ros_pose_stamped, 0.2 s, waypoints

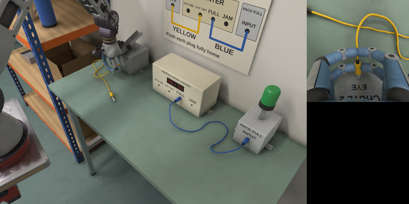R 794 239 35, 0 0 -100, -10 99 0, 0, tips 18 -6 130, 18 4 130, -18 11 129, -18 -12 129. Camera 376 -625 693, 44 59 -68, 79 -61 -1
pose: {position: {x: 0.7941, y: 0.2389, z: 0.0351}, orientation: {x: -0.050, y: 0.999, z: -0.001, w: 0.000}}
gripper: {position: 0.0000}
thumb: {thumb_x: 0.0184, thumb_y: -0.0064, thumb_z: 0.1295}
index: {index_x: 0.0184, index_y: 0.0042, index_z: 0.1303}
middle: {middle_x: -0.0184, middle_y: 0.0114, middle_z: 0.1292}
ring: {ring_x: -0.0184, ring_y: -0.0119, ring_z: 0.1294}

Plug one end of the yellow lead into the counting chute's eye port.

pose: {position: {x: 0.7994, y: 0.2394, z: 0.0361}, orientation: {x: -0.050, y: 0.999, z: -0.001, w: 0.000}}
thumb: {thumb_x: 0.0184, thumb_y: 0.0064, thumb_z: 0.1204}
index: {index_x: 0.0184, index_y: -0.0162, index_z: 0.1139}
middle: {middle_x: -0.0184, middle_y: -0.0087, middle_z: 0.1161}
ring: {ring_x: -0.0184, ring_y: 0.0087, ring_z: 0.1162}
